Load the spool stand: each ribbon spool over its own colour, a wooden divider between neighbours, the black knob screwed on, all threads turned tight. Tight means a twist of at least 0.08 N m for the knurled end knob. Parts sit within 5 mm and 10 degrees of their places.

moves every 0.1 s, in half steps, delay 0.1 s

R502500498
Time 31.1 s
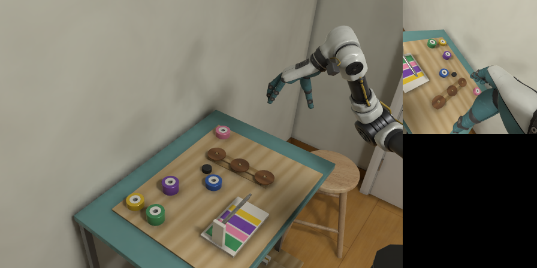C539 R566669500500600500403500524096t515488623i521606624m504606625r487607622l472604602e633688496

R502496498
R502482498e502482498
R502466496500500502500e504466498
R506450495e504452496
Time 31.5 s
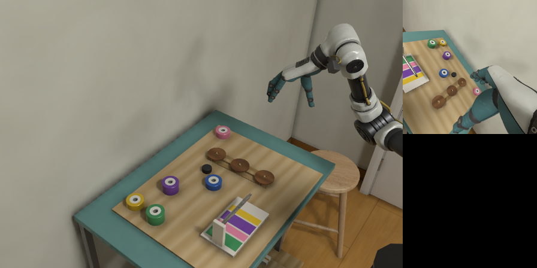C539 R566665500499600500403499524096t515488623i521606624m504606625r487607622l472604602e632685496

R510440495500500504500e498450496
R510434495502500504500e502446498
R510436495502500504500e506446499
R508440495e508444499
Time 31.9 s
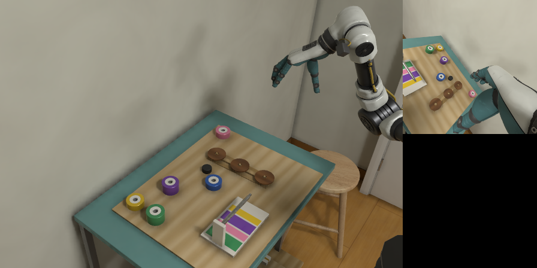C539 R567653500497600500403497524096t515488623i521606624m504606625r487607622l472604602e632677495

R508442495500500502500e508446499
R506442495500500502500e506446499
R506446495e506448499
R504458496e514452501
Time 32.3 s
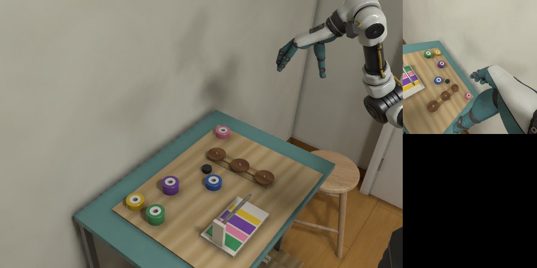C539 R569641499494600501403494524096t515488623i521606624m504606625r487607622l472604602e633666495

R502478496502500500500e516468502
hold
R500504498500500500500
hold
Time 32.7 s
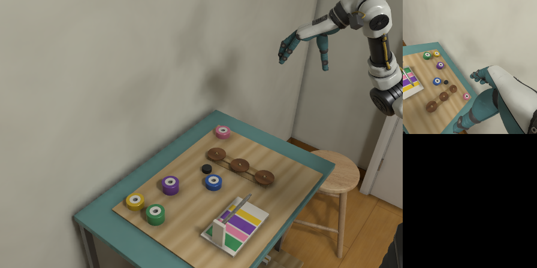C539 R569636499494600501403494523096t515488623i521606624m504606625r487607622l472604602e636659495

hold
hold
B503499500
B511495501
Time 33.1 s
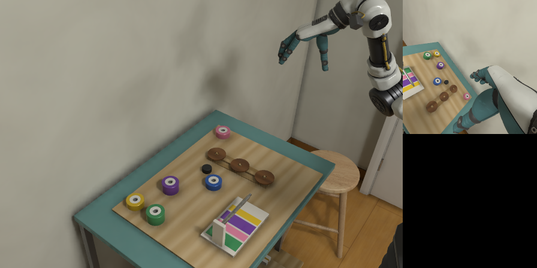C539 R569636499494600501403494524096t515488623i521606624m504606625r487607622l472604602e636659495

B521489503
B532484505
R490506505 B539481506
B542480506
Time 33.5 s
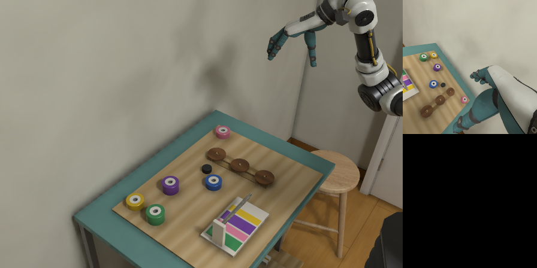C539 R560636506494600501403494523096t515488623i521606624m504606625r487607622l472604602e628660501

B540481505
B535483504
B526487504
B517492503
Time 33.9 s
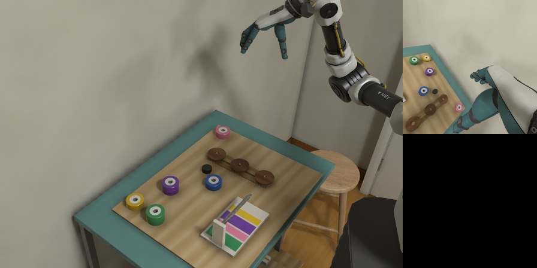C539 R543637516495600501402495521096t515488623i521606624m504606625r487607622l472604602e611659512

hold
hold
hold
hold
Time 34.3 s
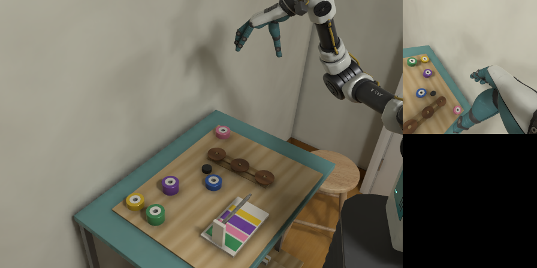C539 R541636517494600501402494521096t515488623i521606624m504606625r487607622l472604602e607659515

hold
hold
hold
hold
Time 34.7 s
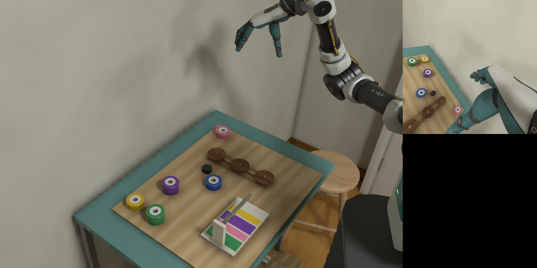C539 R541636517494600501402494521096t515488623i521606624m504606625r487607622l472604602e607659515

hold
hold
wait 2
Ri501500500m501500500r500484501l500495502
Ri502500500r500456492l502471507
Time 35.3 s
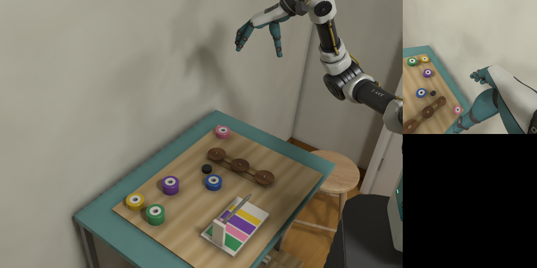C539 R541636517494600501402494521096t515488623i521606624m504606625r487606622l472604602e607659515

Ri502500500m502500500r502439465l506443491
Rr503454448l507443463
Rl504469455
Rr501497482l500494469
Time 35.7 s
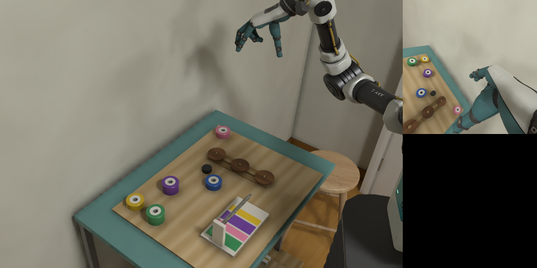C539 R541636517494600501402494521096t515488623i523605624m506606625r489542588l478545592e607659515

Rl500500490
R498502496t500503501i500496501m500496500r500501496l501501495
R487514489498496498500t500512501i500485501m500488500r500501496
R470532481494490497500m500488500
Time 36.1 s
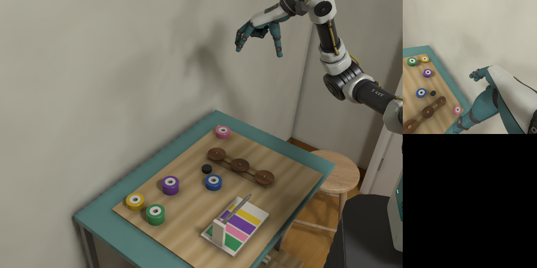C539 R541636517494600501402494521096t515490624i523602625m506604625r490540568l479539560e606660514

R447554469489482495500t500512500i501489500m500488500
R430572461485478494500t500504500m500495500
R419584454483478494500t500506500i500497500m500495500
R416588448481480494500t500506500m500498500
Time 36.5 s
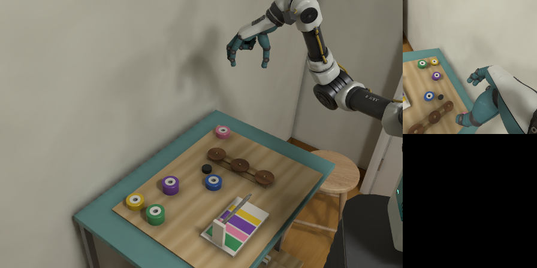C539 R532646512498600493401499510072t515502624i524588626m506591625r490540566l479540559e598667509

R416590446481482496500t500502500m500498500
R418590444484484498500t500507500i500496500m500496500r500500499
R422588446488486499500t500499500i501500500m500499500r499500500
R422590444488488499500t500499500i500501500
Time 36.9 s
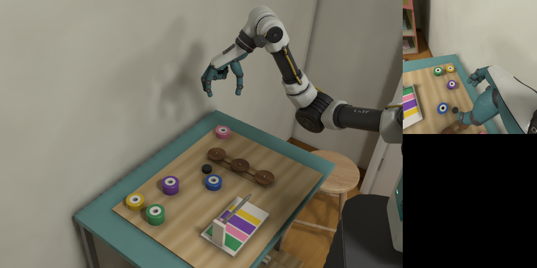C539 R514664501503598480400503497064t515507624i524586625m506588625r490540566l479540559e584679496

R424590442490490499500
R425590439494492501500
R427590437498494500500r501500500
R429590437500496502500
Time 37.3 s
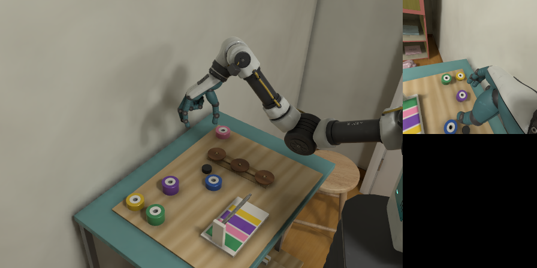C539 R498683489506596473401503488065t515507624i524587625m506587625r489540566l479539559e575687480

R431590435504496504500
R431590435509496505500
R433590435513496507500
R435592436517496508500
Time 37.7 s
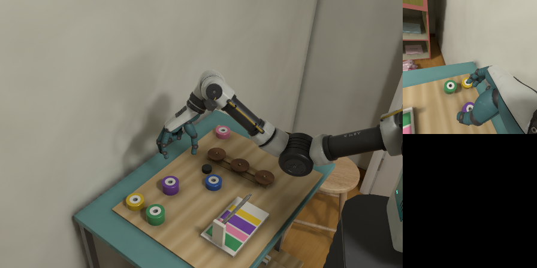C539 R483702476506597475401502485065t515507624i524587625m506588625r490540566l479539559e568692464

R439598436523494508500
R443600438527494509500
R458594448527494507500
R474586464523496506500
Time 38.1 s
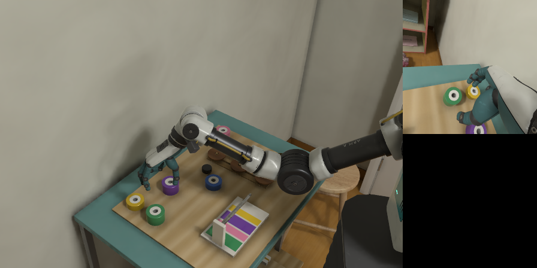C539 R470722463503599489402500481065t515507624i524587625m506588625r490540566l479539559e564693448

R486566485
R496548496506500503500
R500524500502502502500
R504510498
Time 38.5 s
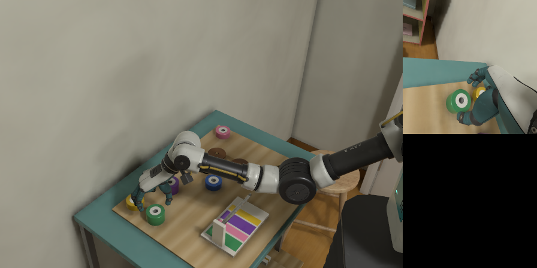C539 R466737459500600500402500479065t515507624i524587625m506588625r490540566l479539559e564694442

R502500498
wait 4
R502500498
hold
hold
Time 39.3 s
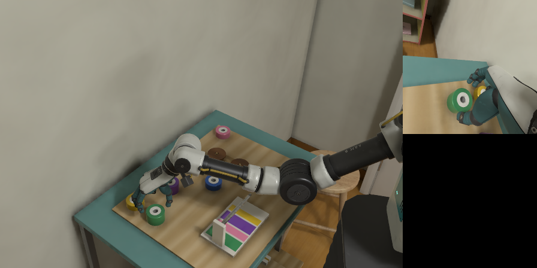C539 R466737459500600500402500479065t515507624i524587625m506588625r490540566l479539559e564694442

R502510498
R502520500
R502532502
R502536502
R502532500
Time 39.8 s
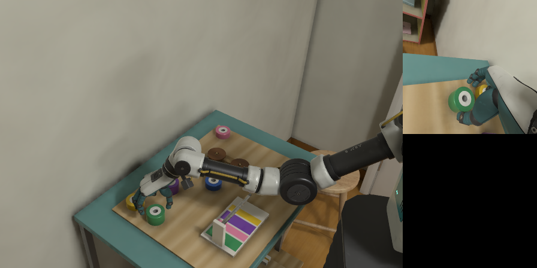C539 R466741459500600500402500479065t515507624i524587625m506588625r490540566l479539559e565694442

R502520500t500505500i500495500m500495500
R500512498
Rt500505500m500495500
R500502498t500504500i500495500m500495500
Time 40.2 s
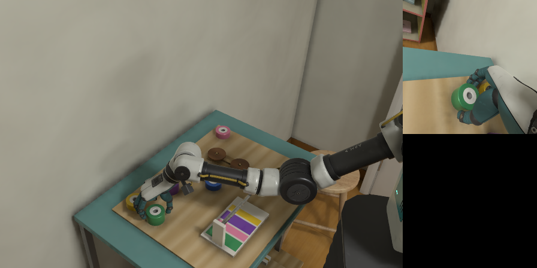C539 R466746460500600500402500479057t515511624i523583625m506583625r490540566l479539559e565694443

Rt500504500m500495500
Rt500501500i500499500m500499500
Rt500505500i500499500m500499500r500500499
Rt500510499i500497500m500497499r500500497l500500497
Rt500511499i500496500m500496499
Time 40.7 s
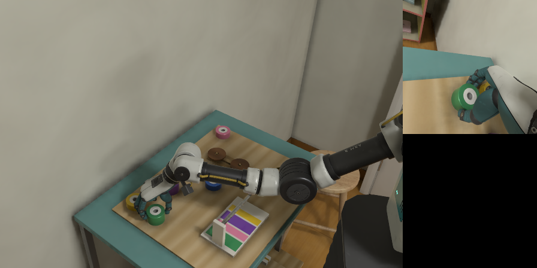C539 R466746460500600500402500479052t515514624i524580626m506580625r490540565l479540558e565694443

Rt501512498i499493499m500493498r500500497
R502498498i499493499r500500497l501501498
R502492498t501511499i499493499m500493499l501501498
R502478496r500500497l500501498
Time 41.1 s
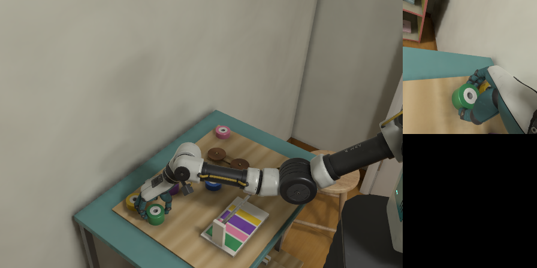C539 R466745460500600500402500480048t515515624i523579625m506579625r491540561l479540555e565694443

R504466498498502502500l500500498
R515460506480512502500t500509499i500495500m500495499r499500497l500500498
R532464519458526500500t500507500i500496500m500496500l500501498
R551472531437540495500t500506500i500497500m500497500r500501498
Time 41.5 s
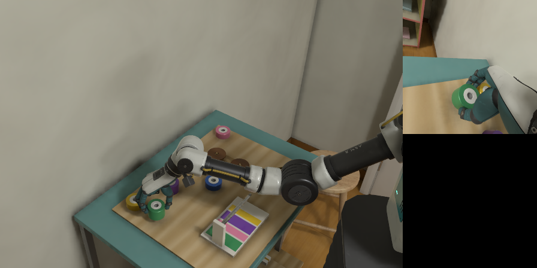C539 R469738461498599486401497488047t515516624i523578625m506578625r490540558l479541552e568698446

R566480537424548488500t500504500i500498500m500498500r500502500
R581486542420552484500t500503500i500499500m500499500l500499501
R593490545420554482500t500502500r500501502l500499502
R603496544425554478500i500499500m500499500r500500503l501499503
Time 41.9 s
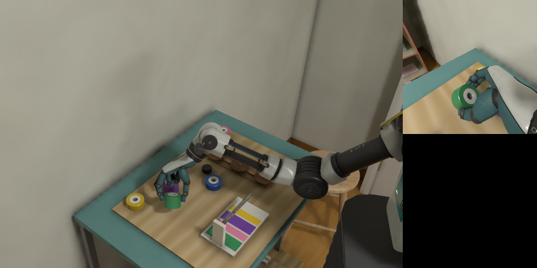C539 R482734467495582443402507520048t515515625i524578626m506578626r490542558l478541553e579705457

R607498543431554475500t500501500i500500499r500499503l501499503
R611500543437552470500t500503499r500499503
R609500539438546466500t500505499i500498500m500498499r500500501
R604502535437542458500t500509499i500496500m500496499r500501499l500500499
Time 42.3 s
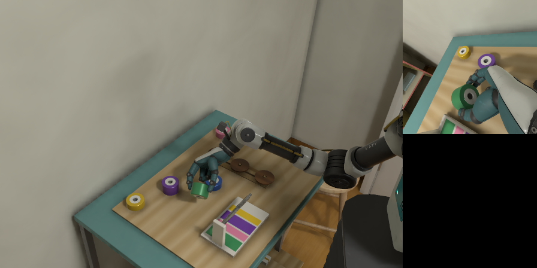C539 R503732475479550416419540543050t515514624i524579625m506579626r490541562l479540556e606712474

R602504532436540450500t500510499i500495500m500495499r500500497l500500498
R597504526436536444500r500500497
R593506520435534438500r500500497l500501498
R588506517437534432500t501507499l500501498
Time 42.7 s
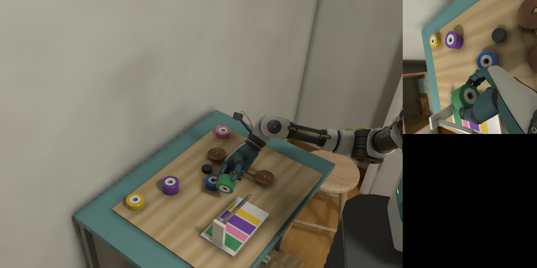C539 R526731481465516408459586530048t515516624i524578625m506578625r490541559l479540554e633701495

R586506511440532428500t501506499i499497500m500496499r499501499
R581504504442528426500t501505500m500497499
R576506496444528427500t500504500i500498500r500500501l500500501
R558510482453526437500r500500502
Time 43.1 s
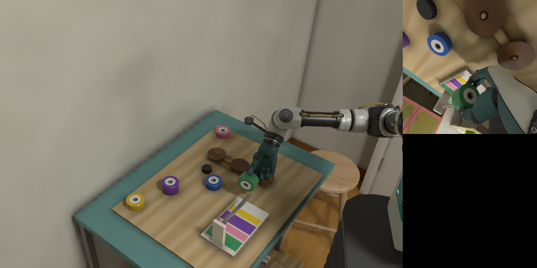C539 R543731482448501415512599493048t516515624i524578625m506578625r490542558l478541552e643686505

R539512470465522449500m500498500l501500502
R511508467481514472500t500504500r500500502
R491504473493506491500
R486502483l500499501
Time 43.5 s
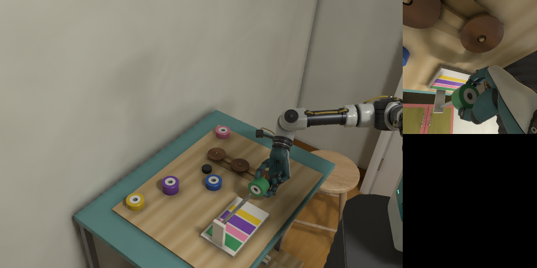C539 R548733477439500421533591475049t515515625i524578625m506578625r490542560l479541554e645684506

hold
R496502498
hold
R498502496t500506499
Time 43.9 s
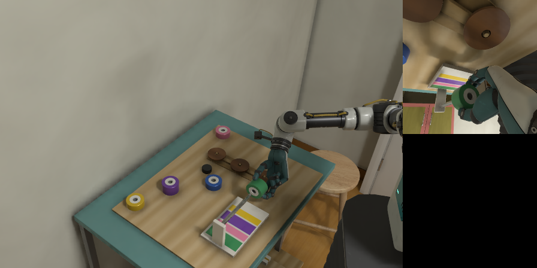C539 R546732476439500421533591475049t515514625i524578625m506578625r490542561l478540555e645687505

R493502491
R484504484m500497499
R480504480t500505500l501501499
R479502476
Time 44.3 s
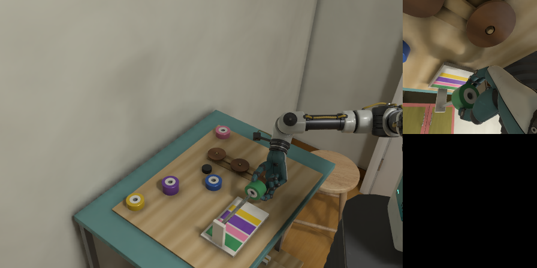C539 R544733474439500421533591475048t515515624i524578626m506579625r490542561l478540555e644689503

R482500478
R484502478i499497500r500500499
R481502476
R481502476t500506499
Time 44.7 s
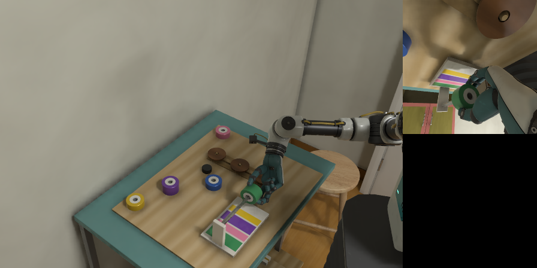C539 R541733470439500421533591475049t515515625i524578626m506578625r490542560l479541554e642695499

R481502476
R481502476
R479502476
R481502476
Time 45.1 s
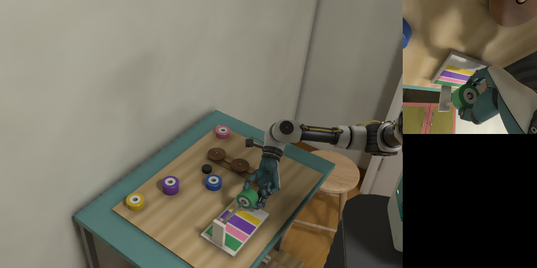C539 R537733465439500421533591475048t515515624i523578626m506578625r490542560l479541554e639700495

R486502481t500505500
R493502489t500504500
Rl500500501
R498502498r500500501
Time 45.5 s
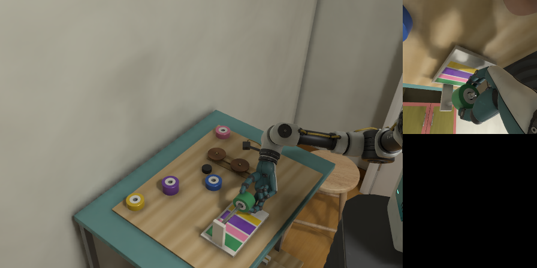C539 R535733462439500421533591475049t515515625i523578626m506578625r490542560l479541554e637704491

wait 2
Rt500506500r500500499
Rl500500499
Rt500506499
R498504498t500505499
Rt500504499i500498499m500498500l501500500
Rr500500501l501500501
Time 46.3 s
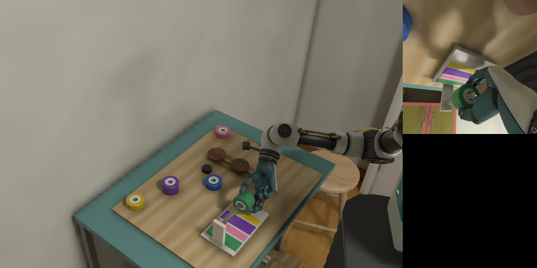C539 R535733462439500421533591475048t515515624i523578626m506578625r490541560l478541554e637704490

R498502498t500506500i500498500
Rt500508499i500497500m500497499r499500500l500500499
Rt500504500i500498500m500498500r500500499l500500499
Rt500499500i500500499m500499500
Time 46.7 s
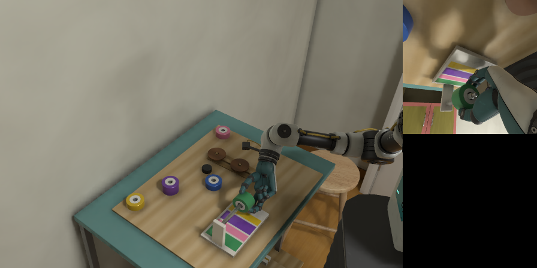C539 R535733462439500421533591475048t515515624i524578625m506578625r490541560l479541554e636705490

Rt500497500i500502500m500502500
Rt500496500i500505500m500505500
Rt500492500i500508500m500509500r500500502l500500502
Rt500494500r500500503
Ri500504500m500504500r499500503
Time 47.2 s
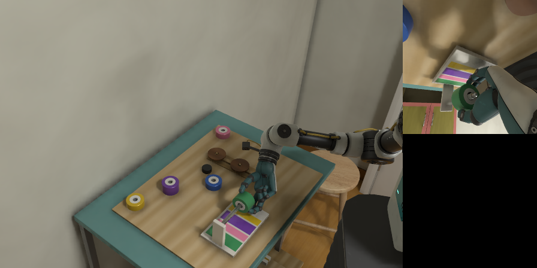C539 R535733462439500421533591475059t515510624i524583625m506584625r490541560l478540554e636705490

Rl500500502
Rr500500502
Rr500500502l500500502
hold
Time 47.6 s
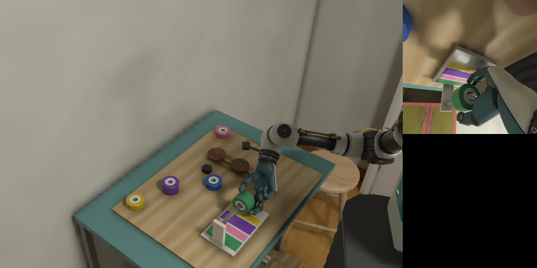C539 R535733462439500421533591475066t515506624i524587625m506587625r490541563l478540557e636705490

R500502500r500499501
R505502508t500495500i500505500m500505500r500499501l501499501
R514502517
R521500526500498500500r500500501
